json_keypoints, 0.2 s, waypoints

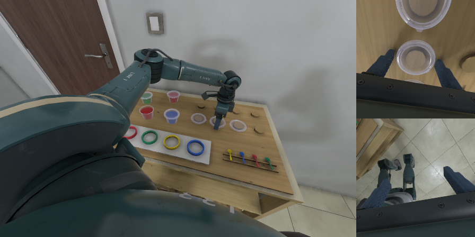R 281 -265 337, 0 0 -100, 0 -100 0, 110. L 540 236 28, -1 0 -100, 92 38 -1, 85. Base. Head 45 43. Camera 88 59 459, 52 52 -68, 71 -71 0
{"right": {"points": [281.4, -265.4, 457.1, 281.4, -200.4, 337.1, 281.5, -330.4, 337.1]}, "left": {"points": [541.1, 235.6, 147.8, 588.1, 255.8, 27.3, 491.3, 215.4, 28.4]}, "base": [0.0, 0.0, 0.000], "head": [0.786, 0.752]}

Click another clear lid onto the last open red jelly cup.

{"right": {"points": [281.4, -265.1, 457.1, 281.5, -200.1, 337.1, 281.5, -330.1, 337.1]}, "left": {"points": [540.9, 235.7, 148.0, 586.5, 255.3, 27.5, 492.5, 216.1, 28.5]}}
